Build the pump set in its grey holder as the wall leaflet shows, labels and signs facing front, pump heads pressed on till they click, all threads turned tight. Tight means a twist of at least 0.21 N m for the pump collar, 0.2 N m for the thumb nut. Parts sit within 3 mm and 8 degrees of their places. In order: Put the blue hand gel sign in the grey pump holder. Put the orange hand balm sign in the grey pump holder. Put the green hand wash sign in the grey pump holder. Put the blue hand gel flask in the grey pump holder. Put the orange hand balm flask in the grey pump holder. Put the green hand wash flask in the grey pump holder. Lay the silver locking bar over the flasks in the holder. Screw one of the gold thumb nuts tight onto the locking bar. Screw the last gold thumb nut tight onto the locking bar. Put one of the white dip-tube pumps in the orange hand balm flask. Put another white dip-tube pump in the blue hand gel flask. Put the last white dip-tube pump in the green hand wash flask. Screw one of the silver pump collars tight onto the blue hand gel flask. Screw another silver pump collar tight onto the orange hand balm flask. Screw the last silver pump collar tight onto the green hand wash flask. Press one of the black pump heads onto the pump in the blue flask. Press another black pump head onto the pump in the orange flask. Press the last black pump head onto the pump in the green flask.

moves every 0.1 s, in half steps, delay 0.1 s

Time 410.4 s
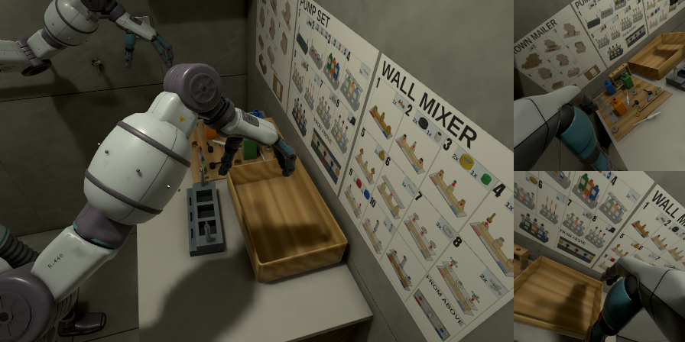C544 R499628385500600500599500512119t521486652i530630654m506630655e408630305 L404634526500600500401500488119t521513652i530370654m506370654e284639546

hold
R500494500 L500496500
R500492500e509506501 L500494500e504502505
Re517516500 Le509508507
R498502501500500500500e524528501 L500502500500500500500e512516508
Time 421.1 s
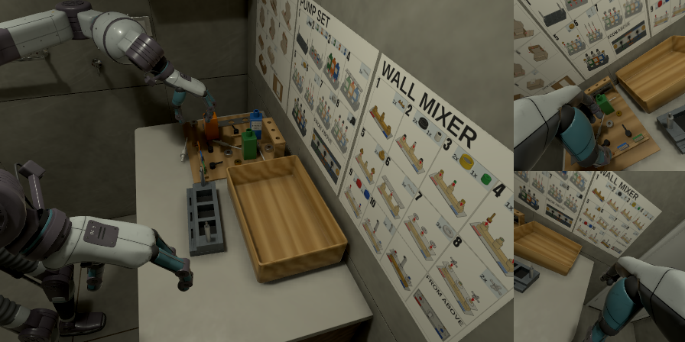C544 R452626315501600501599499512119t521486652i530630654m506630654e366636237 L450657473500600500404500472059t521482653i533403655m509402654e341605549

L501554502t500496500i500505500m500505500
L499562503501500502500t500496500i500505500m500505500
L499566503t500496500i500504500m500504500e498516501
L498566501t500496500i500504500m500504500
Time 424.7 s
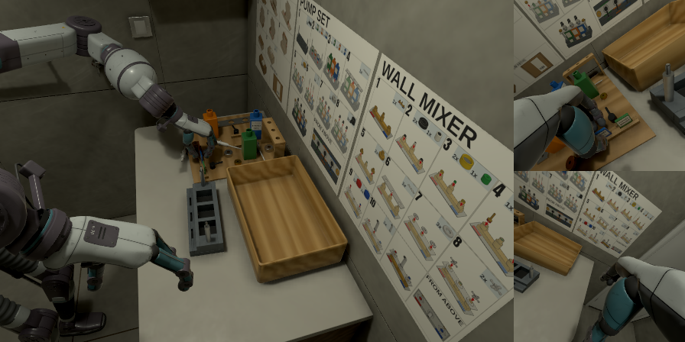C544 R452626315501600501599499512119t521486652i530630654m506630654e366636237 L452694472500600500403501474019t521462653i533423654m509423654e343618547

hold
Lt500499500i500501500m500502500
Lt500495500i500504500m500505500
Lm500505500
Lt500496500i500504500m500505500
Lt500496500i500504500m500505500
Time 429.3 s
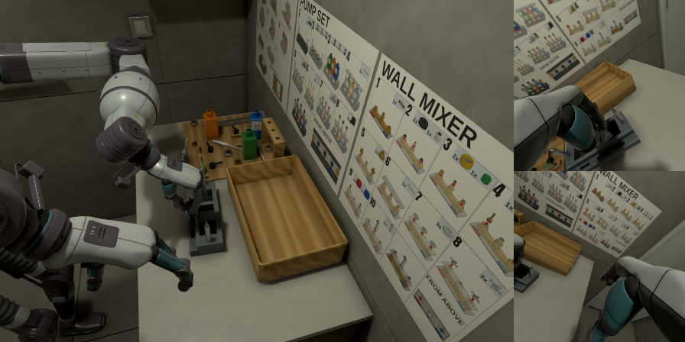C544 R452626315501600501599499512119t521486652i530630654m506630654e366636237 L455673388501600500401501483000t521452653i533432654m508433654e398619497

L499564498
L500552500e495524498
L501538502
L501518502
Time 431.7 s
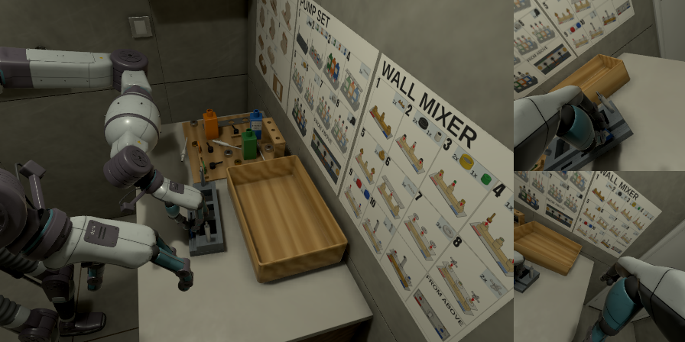C544 R452626315501600501599499512119t521486652i530630654m506630654e366636237 L455688387505600500401505486000t521452653i533432654m509433655e396627497

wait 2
L499502498
hold
L497502499
hold
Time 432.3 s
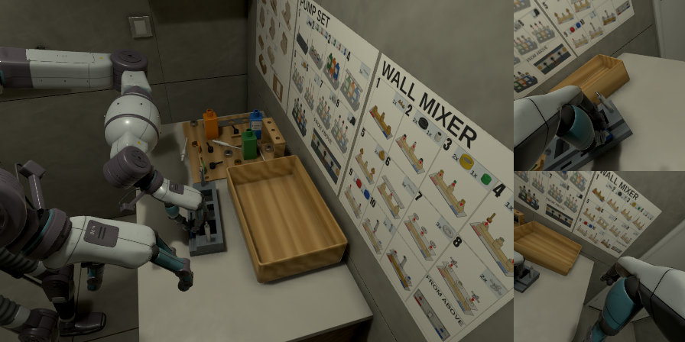C544 R452626315501600501599499512119t521486652i530630654m506630654e366636237 L454689387505600501401505486000t521452653i533432654m509433655e396627497

L500502500
L500504500
L502506499
L503506501
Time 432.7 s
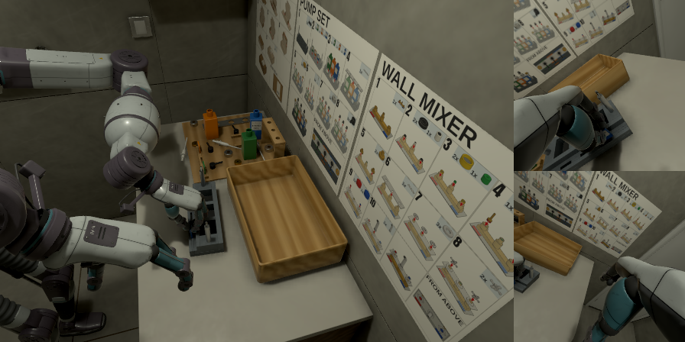C544 R452626315501600501599499512119t521486652i530630654m506630654e366636237 L455689387505600501401505486000t521452653i533432654m509433655e396627497

L502506499
L500506500
hold
hold
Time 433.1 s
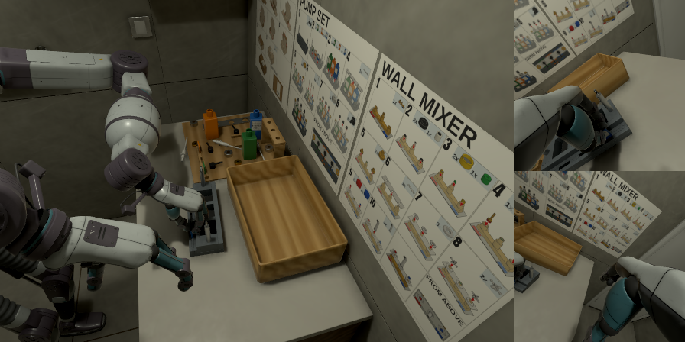C544 R452626315501600501599499512119t521486652i530630654m506630654e366636237 L455690387505600501401505486000t521452653i533432654m509433655e396628497

hold
Lt501486495i499507497m499507497
Lt500497499i500502499m500502499
Lt500501500i500499500m500499500
hold
Lt500500499i500499500m500499500
Lt500501500i500499500m500499500
Lt500503500i500496500m500496500
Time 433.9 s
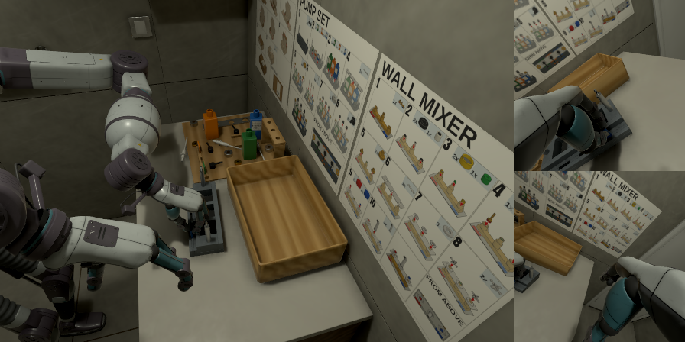C544 R452626315501600501599499512119t521486652i530630654m506630654e366636237 L455690387505600501401505486004t521455653i533430654m510431655e396628497

Lt500506500i500495500m500492499
Lt500505500m500494499
Lt500502500
hold
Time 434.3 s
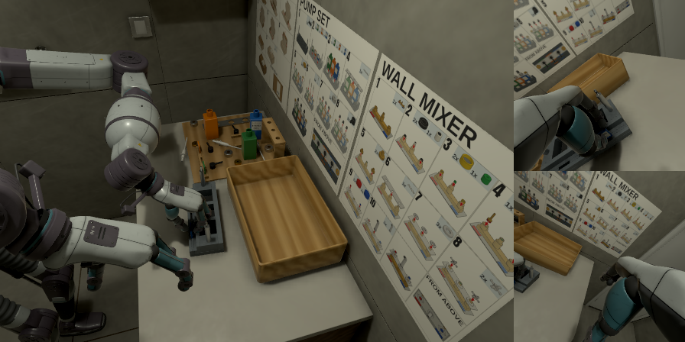C544 R452626315501600501599499512119t521486652i530630654m506630654e366636237 L455690387505600500401505486015t521460653i533425654m510424654e396628497

hold
L500484500
L500466500
L500438500e506466504
L500420500e509454505
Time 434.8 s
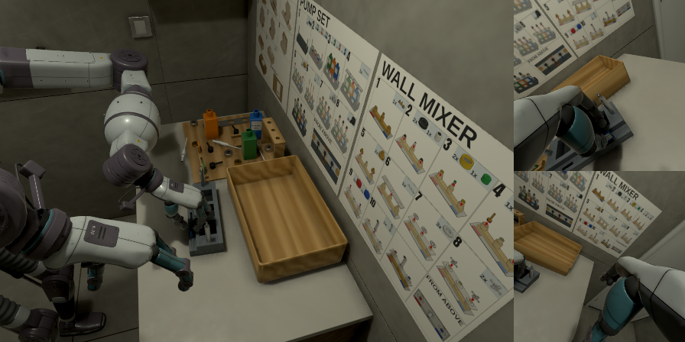C544 R452626315501600501599499512119t521486652i530630654m506630654e366636237 L455686387505600500401505486014t521460653i533425654m510424654e396627497

L500398500e510446504
L500392504t500502500i500497500m499498500e509444507
L499394524e496444523
L497412551501498502500e480452542
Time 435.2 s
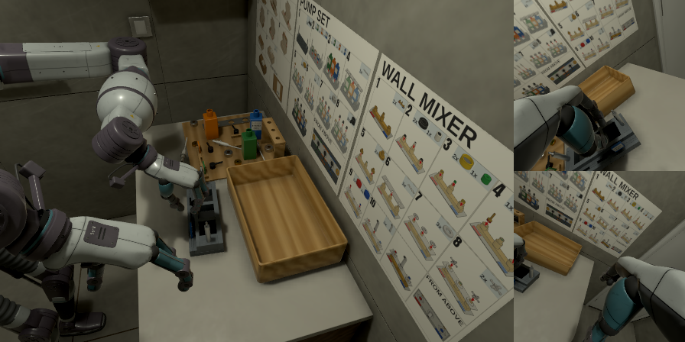C544 R452626314501600501599499512119t521486652i530630654m506630654e366636237 L455663389505600500401505486017t521461653i533423654m509423654e398614499

L494452582499496503500e460472568
L492490604499496503500e444492585
L492516615499496503500e433504590
L492522613501496502500e427504587
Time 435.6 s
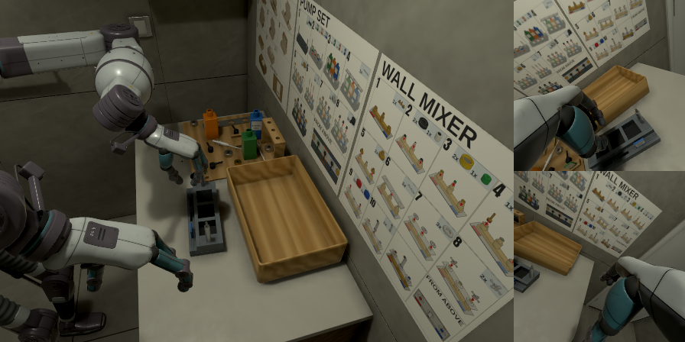C544 R452626315501600501599499512119t521486652i530630654m506630654e366636237 L453658409504600500401504483019t521461653i533422654m509422654e387610515

L491526611501496502500e423506583
L490526610500496500500e419504578
L493526611498494501500e418502574
L492526613e415500567
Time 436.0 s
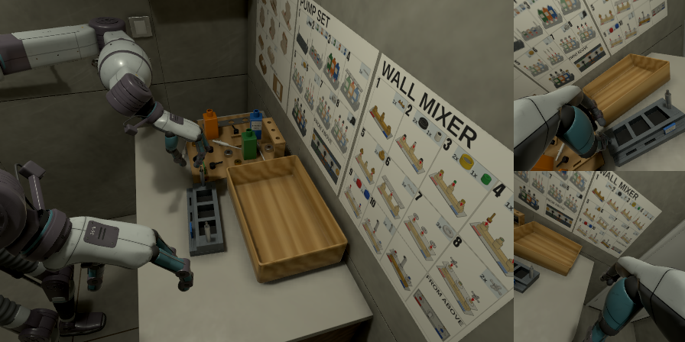C544 R452626315501600501599499512119t521486652i530630654m506630654e366636237 L452662429504600500402504481019t521461653i533422654m509422654e375611528

L492528613501496502500e415502562
L494524613501496502500e415498556
L493528611501494502500e416496553
L493524611
